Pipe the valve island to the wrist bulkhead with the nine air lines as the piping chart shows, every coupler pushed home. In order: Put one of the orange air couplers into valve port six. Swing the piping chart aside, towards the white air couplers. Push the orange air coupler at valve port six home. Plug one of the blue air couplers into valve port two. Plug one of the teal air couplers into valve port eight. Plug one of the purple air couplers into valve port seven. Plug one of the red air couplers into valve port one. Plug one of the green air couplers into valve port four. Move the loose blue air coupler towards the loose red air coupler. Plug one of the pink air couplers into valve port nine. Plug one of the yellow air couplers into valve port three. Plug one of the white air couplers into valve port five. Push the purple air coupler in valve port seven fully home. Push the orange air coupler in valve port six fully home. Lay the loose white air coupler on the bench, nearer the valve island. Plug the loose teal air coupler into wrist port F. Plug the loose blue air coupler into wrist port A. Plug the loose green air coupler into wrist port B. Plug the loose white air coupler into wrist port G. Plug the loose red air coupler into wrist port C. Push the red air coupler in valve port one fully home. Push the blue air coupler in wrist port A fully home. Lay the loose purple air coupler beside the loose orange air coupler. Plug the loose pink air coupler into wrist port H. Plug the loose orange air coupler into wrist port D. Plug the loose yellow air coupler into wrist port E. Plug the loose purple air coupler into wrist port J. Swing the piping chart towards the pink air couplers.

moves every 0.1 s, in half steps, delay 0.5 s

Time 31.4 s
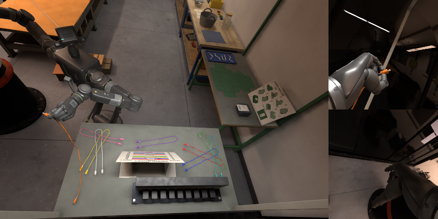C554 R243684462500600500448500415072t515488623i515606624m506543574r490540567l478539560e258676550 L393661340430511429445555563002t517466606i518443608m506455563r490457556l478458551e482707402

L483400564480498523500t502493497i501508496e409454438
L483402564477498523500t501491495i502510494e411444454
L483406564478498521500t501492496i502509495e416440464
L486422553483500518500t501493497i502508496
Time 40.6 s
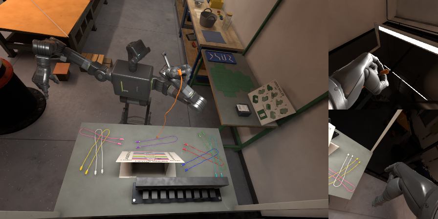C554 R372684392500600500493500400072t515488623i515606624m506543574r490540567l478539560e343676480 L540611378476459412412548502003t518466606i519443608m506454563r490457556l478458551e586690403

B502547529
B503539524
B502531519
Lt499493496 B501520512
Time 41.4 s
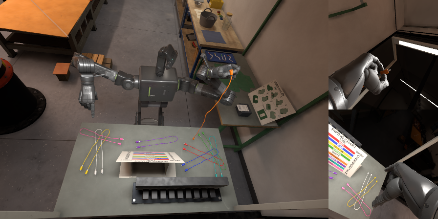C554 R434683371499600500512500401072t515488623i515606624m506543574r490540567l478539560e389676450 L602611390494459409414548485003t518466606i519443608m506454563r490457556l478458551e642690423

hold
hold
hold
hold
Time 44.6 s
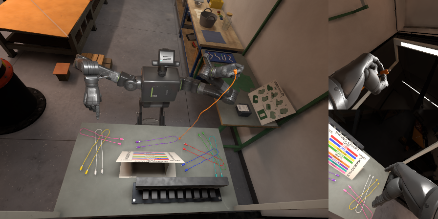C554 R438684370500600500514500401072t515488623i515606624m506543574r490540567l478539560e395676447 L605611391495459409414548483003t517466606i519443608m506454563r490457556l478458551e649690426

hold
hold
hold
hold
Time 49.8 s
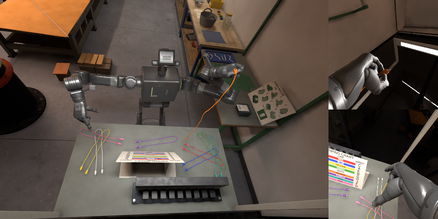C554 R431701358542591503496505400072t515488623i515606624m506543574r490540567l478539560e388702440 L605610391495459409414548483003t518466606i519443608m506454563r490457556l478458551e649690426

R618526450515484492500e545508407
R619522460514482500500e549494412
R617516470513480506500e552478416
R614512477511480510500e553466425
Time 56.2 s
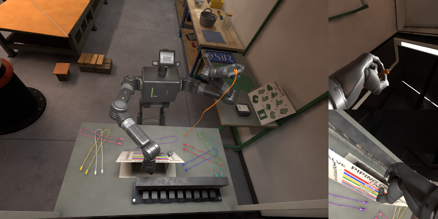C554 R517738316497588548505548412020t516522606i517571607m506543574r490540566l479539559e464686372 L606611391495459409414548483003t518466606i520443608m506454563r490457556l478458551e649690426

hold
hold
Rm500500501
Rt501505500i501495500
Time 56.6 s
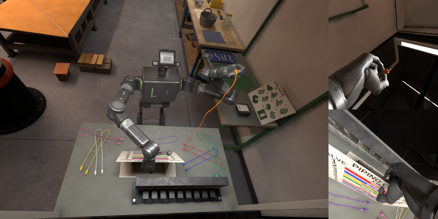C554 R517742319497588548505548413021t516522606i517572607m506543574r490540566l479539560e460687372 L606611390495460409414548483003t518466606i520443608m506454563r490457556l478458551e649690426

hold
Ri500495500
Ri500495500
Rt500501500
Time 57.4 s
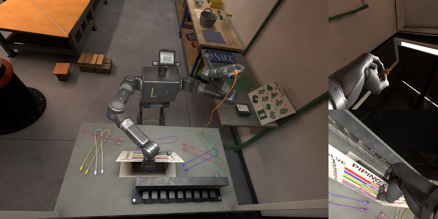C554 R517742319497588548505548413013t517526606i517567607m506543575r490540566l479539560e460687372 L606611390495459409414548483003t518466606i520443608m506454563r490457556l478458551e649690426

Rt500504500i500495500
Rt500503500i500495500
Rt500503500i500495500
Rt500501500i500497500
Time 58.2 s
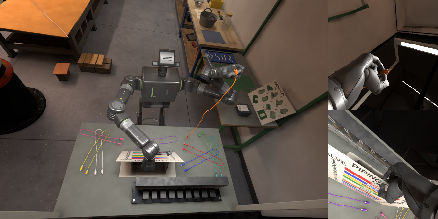C554 R517742319497588548505548413001t517534606i519555608m506543575r490540566l479539560e460687372 L606611390495459409414548483003t518466606i520443608m506454563r490457556l478458551e649690426

Rt502516492i502489494m500500497r500500497
Rm500500497r500500497l501501498
Rt502516491i503488493m500500497r500500497l500501498
Rm500500497r500500497l500500498
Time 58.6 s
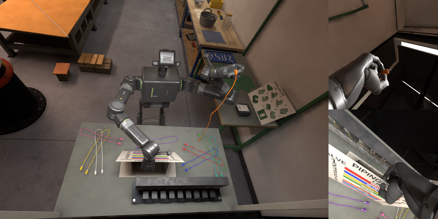C554 R517742319497588548505548413000t518535605i520550605m506544573r490540564l479539558e460687372 L606611391495459409414548483003t518466606i520443608m506454563r490457556l478458551e649690426

Rm500500497l500500498
Rm500500497r500501498l500501498
hold
R498498502m500500497l500501499
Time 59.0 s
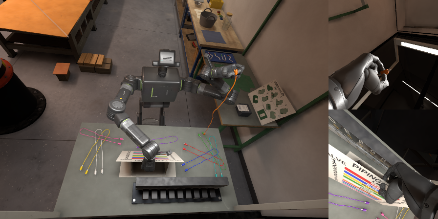C554 R517742319498588548505548413000t518536606i520550606m506544569r490540561l479540555e460687372 L606611391495459409414548483003t518466606i520443608m506454563r490457556l478458551e649690426

R498488502502500500500m500501498r499501499l500501499
R498476502506500501500
R497458504508500501500
R495446505508500501500i503488491r500502499
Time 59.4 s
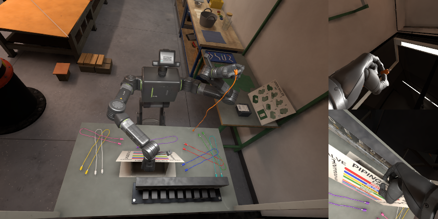C554 R517742319498588548505548413000t518536606i520550606m506544565r491540558l479541552e460687372 L606611390495460409414548483003t518466606i520443608m506454563r490457556l478458551e649690426

R486440512508504501500
R473442520510510499500e490472511
R451454534508518499500
R435468546506524499500
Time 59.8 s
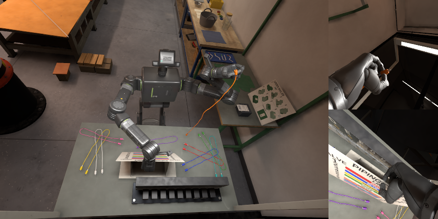C554 R517740319497586550505550414000t518536607i519550607m506545563r490541557l478542551e461687372 L606611390495460409414548483003t518466606i520443608m506454563r490457556l478458551e649690426

R422482556504528501500
R417490561502530500500
R415494563502530500500e397488544
R417496561502530500500e402492549
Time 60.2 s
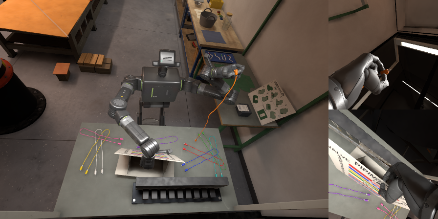C554 R514729321499583555501555417000t518536607i520550606m506545563r490543556l478542551e462683373 L606611391495459409414548483003t518466606i520443608m506454563r490457556l478458551e649690426

R417496561502530500500e408496554
R417496561502532500500
R413496557502534500500
R410496552502536500500
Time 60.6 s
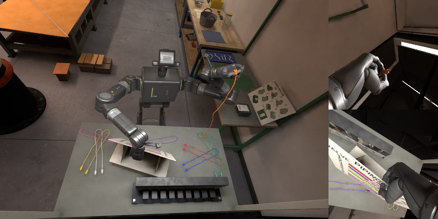C554 R500726332510583555485556418000t518536607i520550606m506545563r490543556l478542551e444679379 L606611390495459409414548483003t518466606i520443608m506454563r490457556l478458551e649690426

R408496540502538500500
R407498528502540500500
R410498512500542500500e448520551
R413496502500542500500e459516545
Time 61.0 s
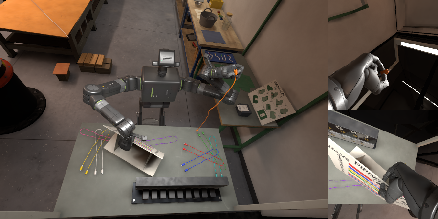C554 R484726344521583552468556424000t518536607i520550606m506545563r490543556l478542551e425678389 L606611390495459409414548483003t518466606i520443608m506454563r490457556l478458551e649690426

R416496492502542500500e469516536
R417496486502542500500e474518531
R417498484500542500500e478516525
R421496485500542500500
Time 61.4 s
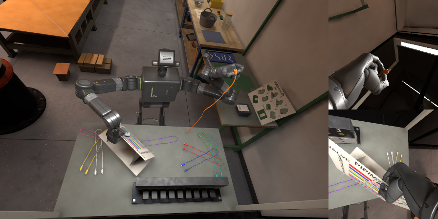C554 R467726350534583545449556435000t518536607i520550606m506545563r490543556l478542551e410683401 L605611391495459409414548483003t518466606i520443608m506454563r490457556l478458551e649690426

R426496482500542500500
R435496475500542500500
R451498459500542502500
R473498446502540500500
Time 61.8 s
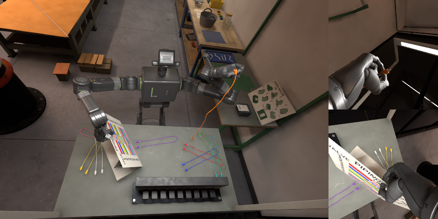C554 R450726348546582533433557452000t518536607i520550606m506545563r490543556l478542551e403686409 L605611391495459409414548483003t518466606i520443608m506454563r490457556l478458551e649690426

R501496436500532500500
R522496432500526500500
R537496435500520500500e550472448
R541496439500516500500
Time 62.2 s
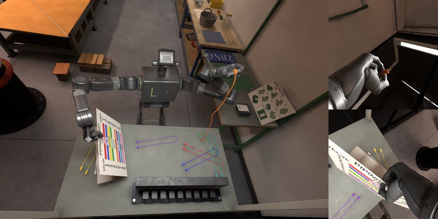C554 R436726343554582518422557473000t518536607i520550606m506545563r490543556l478542551e400689412 L605611391495459409414548483003t518466606i520443608m506454563r490457556l478458551e649690426

R543494439498514500500
R540496441498514500500
R540498441498514500500
R538498443500514500500
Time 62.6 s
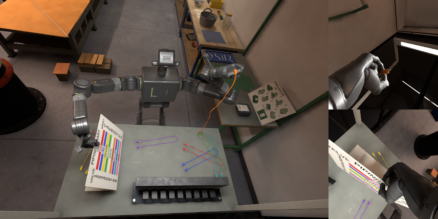C554 R436726330556582507418557491000t518536607i520550606m506545563r490543556l478542551e406686405 L605611390495460409414548483003t518466606i520443608m506454563r490457556l478458551e649690426

R538502447500514500500
R535506450498514500500
R530514458498510500500
R525520465498508500500
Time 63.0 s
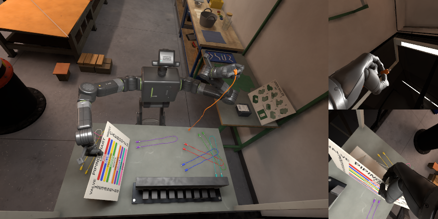C554 R444726317556583501417556499000t518536607i520550606m506545563r490543556l478542551e416682394 L605611390495460409414548483003t518466606i520443608m506454563r490457556l478458551e649690426

R515530480
R505536493500504502500
R500532502e496508499
R497522504e496504501
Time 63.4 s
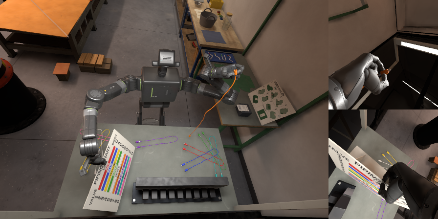C554 R452728306556583496418556506000t518536607i520550606m506545563r490543556l478542551e428683385 L606611390495460409414548483003t518466606i520443608m506454563r490457556l478458551e649690426

R499508504e498500500
hold
hold
R500496502
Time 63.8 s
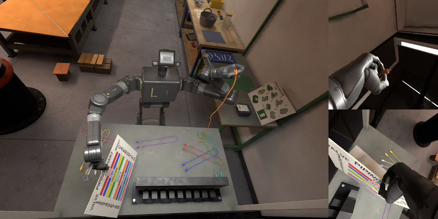C554 R454735302555583495417555509000t518536607i520550606m506545563r490543556l478542551e434686380 L606611390495460409414548483003t518466606i520443608m506454563r490457556l478458551e649690426

hold
hold
R500496502498500498500
hold
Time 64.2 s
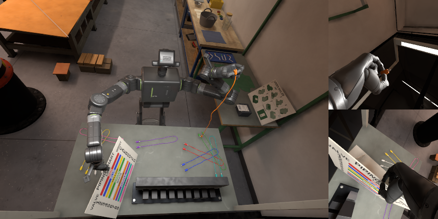C554 R454737302555583495417555509000t518536607i519550607m506545563r490543556l478542551e433687381 L605611390495460409414548483003t518466606i520443608m506454563r490457556l478458551e649690426

Rt500516490i503487491
hold
hold
hold
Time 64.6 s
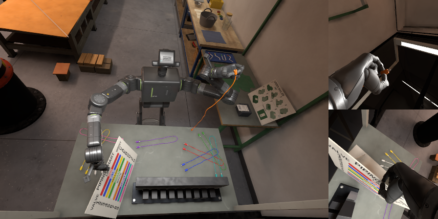C554 R454737302555583495417555509000t518536607i519550607m506545563r490543556l478542551e433687381 L605611390495460409414548483003t518466606i520443608m506454563r490457556l478458551e649690426

hold
hold
hold
hold
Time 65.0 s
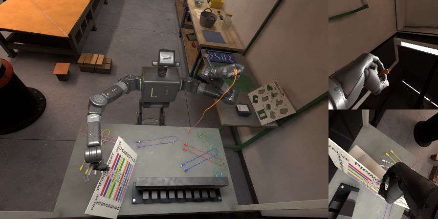C554 R454737302555583494417556509000t518536607i519550607m506545563r490543556l478542551e433687381 L605611390495460409414548483003t518466606i520443608m506454563r490457556l478458551e649690426

hold
hold
hold
hold
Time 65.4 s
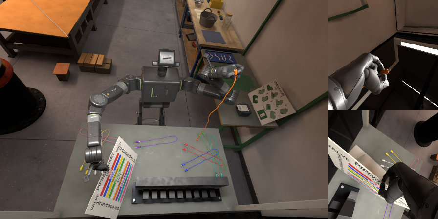C554 R454737302555583494417556509000t518536607i519550607m506545563r490543556l478542551e433687381 L605611390495460409414548483003t518466606i520443608m506454563r490457556l478458551e649690426

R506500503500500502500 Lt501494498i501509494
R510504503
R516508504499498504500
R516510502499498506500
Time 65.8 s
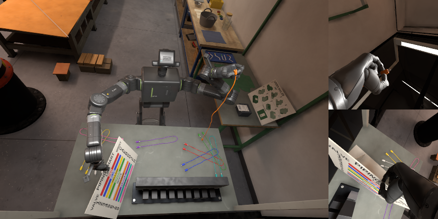C554 R454737302555583494417556509000t518536607i519550607m506545563r490543556l478542551e433687381 L605611390495460409414548483003t518466606i520443608m506454563r490457556l478458551e649690426

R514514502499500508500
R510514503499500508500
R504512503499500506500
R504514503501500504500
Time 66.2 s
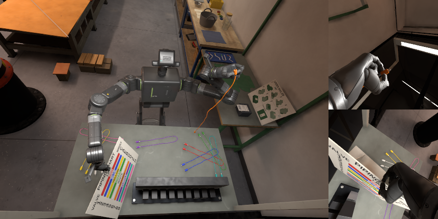C554 R455738302554584494417555509000t518536607i519550607m506545563r490543556l478542551e433687380 L605611390495460409414548483003t519467607i519444608m506454563r490457556l478458551e649690426

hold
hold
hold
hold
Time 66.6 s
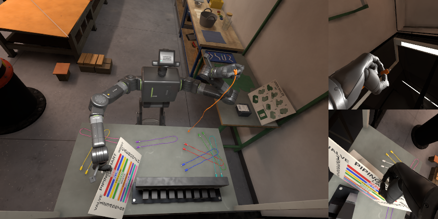C554 R457740302550586494414550508000t518536606i519551607m506545563r490543556l478542551e434687380 L605611391495459409414548483003t519467607i519444608m506454563r490457556l478458551e649690426

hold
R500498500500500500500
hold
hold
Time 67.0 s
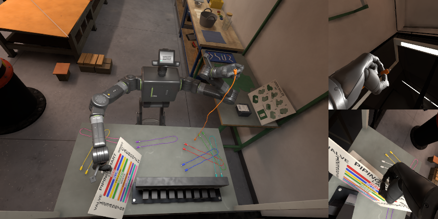C554 R457741302549587494413549509000t518536606i519550606m506545563r490543556l478542551e435687380 L605611391495459409414548483003t519467607i519444608m506454563r490457556l478458551e649690426

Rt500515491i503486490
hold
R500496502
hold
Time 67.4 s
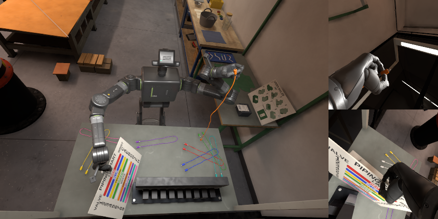C554 R456740302549587494414549509000t518536606i519550607m506545563r490543556l478542551e435687380 L605611391495459409414548483003t519467607i519444608m506454563r490457556l478458551e649690426

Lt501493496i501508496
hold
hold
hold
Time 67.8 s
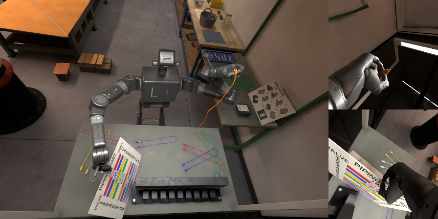C554 R457740302549587494414549509000t518536606i520550607m506545563r490543556l478542551e435687380 L606611391495459409414548483003t519467607i519444608m506454563r490457556l478458551e649690426

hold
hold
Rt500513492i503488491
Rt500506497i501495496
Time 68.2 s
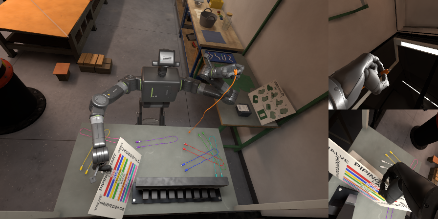C554 R457740302549587494413549509000t518536607i520550607m506545563r490543556l478542551e435687380 L606611390495460409414548483003t519467607i519444608m506454563r490457556l478458551e649690426

Rt500499500i500500501
Ri500501500
Rt500498500i500502500
Rt500497500i500502500
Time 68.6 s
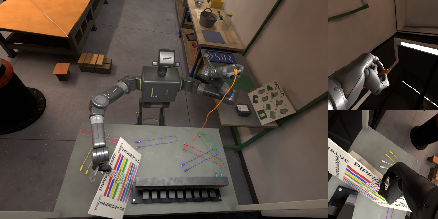C554 R457740302549587494413549509000t518536607i520550607m506545563r490543556l478542551e435687380 L606611390495460409414548483003t519467607i519444608m506454563r490457556l478458551e649690426

Rt500495500i500505500m500500501
Rt499491500i498513500m500499505r500499502l500500503
Rt499488500i498517500m500498507r500498506l501498505
Rt498489501i497516500m500499507r500499504l500499503
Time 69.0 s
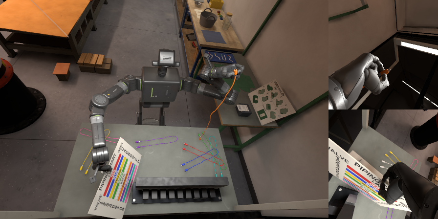C554 R456740302549587494413549509000t518535607i519552607m506545563r490543556l478542551e435687380 L605611390495460409414548483003t519467607i519444608m506454563r490457556l478458551e649690426

Rt499493500m500500506r500497504l500498504
Rt500498499i499504500r500498504l500499504
Rt500500499l501499503
hold
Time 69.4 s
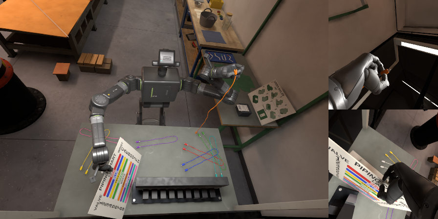C554 R457740302549587494413549509011t517527607i518562607m506544566r490542557l478542553e435687380 L606611390495459409414548483003t519467607i519444608m506454563r490457556l478458551e649690426

Rr500501501l500500501
Rr500501501l500500501
Rr500501501
R497494504502498500500
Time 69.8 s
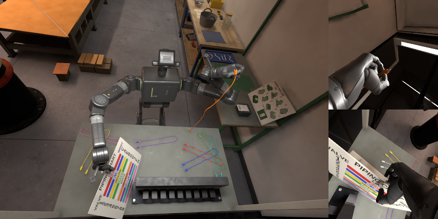C554 R457740302549587494413549509025t516519606i516574608m506544574r490539564l478539558e435687380 L606611390495460409414548483003t519467607i519444608m506454563r490457556l478458551e649690426

R493486505r500500501
R487470506
R479454505500500502500
R473442508502500502500 Lt499493497
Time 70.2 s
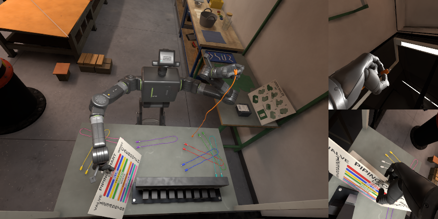C554 R457740302549587494413549509025t516519606i516574608m506544574r490540565l478539559e435687380 L606611390495460409414548483003t519467607i519444608m506454563r490457556l478458551e649690426

R470438516
R473442533
R474448553
R480456572499492504500e436470554
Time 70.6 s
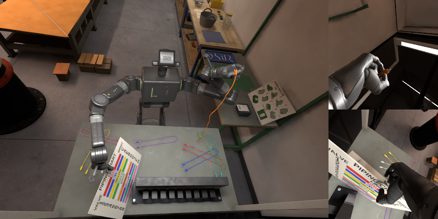C554 R455737303549587495413549508025t516519606i516574608m506544574r490540566l479539560e435686380 L606611390495460409414548483003t519467607i519444608m506454563r490457556l478458551e649690426

R482466584497484508500e428472565
R489480581492474511500
R494490570490466513500
R500498557490462515500
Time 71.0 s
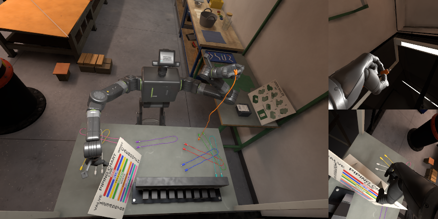C554 R449726306548588496413548509025t516519606i516574608m506544574r490540566l479539560e433682382 L606611390495459409414548483003t518467607i519444608m506454563r490457556l478458551e649690426

R501500551488462514500
R502502547486462514500
R499500548484460512500
R499500548484460510500
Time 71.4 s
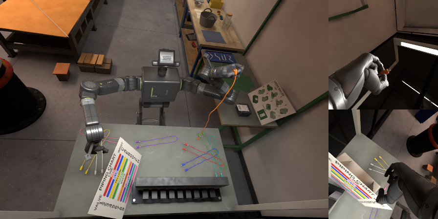C554 R446720322543590498410543496025t516519606i516574608m506544574r490540566l479539560e419677394 L605611391495459409414548483003t518467607i519444608m506454563r490457556l478458551e649690426

R499502548483462508500
R502502547483462508500
R502502545483462508500
R502502543481462505500
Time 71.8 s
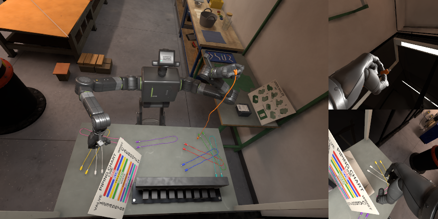C554 R446721331534594500411532469025t516519606i516574608m506544574r490540566l479539560e410679404 L606611390495459409414548483003t518467607i519444608m506454563r490457556l478458551e649690426

R502502545481462503500
R500502544482462501500
R500502544482462500500
R500502542480460499500
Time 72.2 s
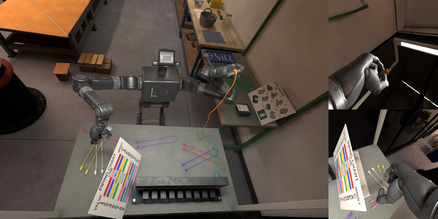C554 R445722341529596497421522443025t516519606i516574608m506544574r490540566l479539560e401685413 L605611391495459409414548483003t518467607i519444608m506454563r490457556l478458551e649690426

R500502542482462498500
R501502536484468498500
R502500527488474498500
R502500514494484499500
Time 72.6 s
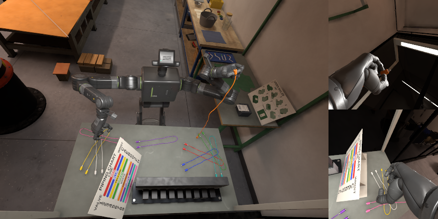C554 R445722349528596492438512423025t516519606i516574608m506544574r490540566l479539560e393695423 L605611391495459409414548483003t518467607i519444608m506454563r490457556l478458551e649690426

Lt502493496i501508496
hold
hold
hold
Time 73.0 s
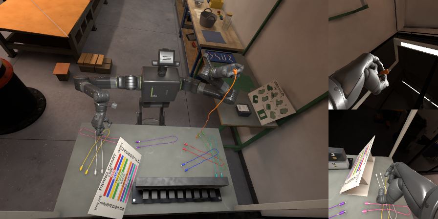C554 R445723357532594487458502409025t516519606i516574608m506544574r490540566l479539560e389708435 L605610391495459409414548483003t518467607i519444608m506454563r490457556l478458551e649690426

R502498500
hold
R504498499
hold
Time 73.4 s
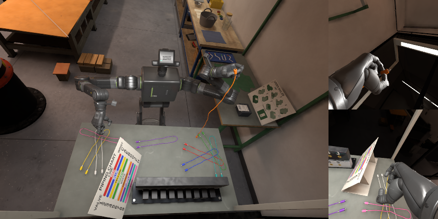C554 R446723358532594488463501407025t516519606i516574608m506544574r490540566l479539560e388711438 L605611391495459409414548483003t519466606i519443608m506454563r490457556l478458551e649690426

hold
hold
hold
hold
